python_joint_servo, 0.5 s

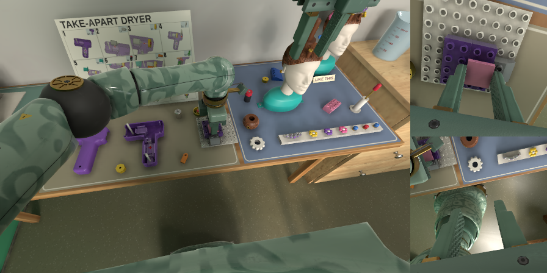R joints 133 52 -103 110 154 -119 97, 438 -243 351, 0 0 -100, 2 -100 0, 39. L joints 87 -11 -101 54 112 -91 5, 506 -90 51, -1 0 -100, -100 -2 1, 31. Torso joints 284. Base. Head -9 57. Camera 157 -11 545, 53 -8 -84, -15 -99 0
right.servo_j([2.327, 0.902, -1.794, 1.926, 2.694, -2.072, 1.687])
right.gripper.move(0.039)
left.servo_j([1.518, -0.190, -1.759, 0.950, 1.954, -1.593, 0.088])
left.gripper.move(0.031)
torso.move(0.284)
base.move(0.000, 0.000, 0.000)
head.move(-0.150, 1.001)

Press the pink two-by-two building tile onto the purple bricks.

left.servo_j([1.514, -0.185, -1.765, 0.964, 1.936, -1.579, 0.095])
left.gripper.move(0.021)
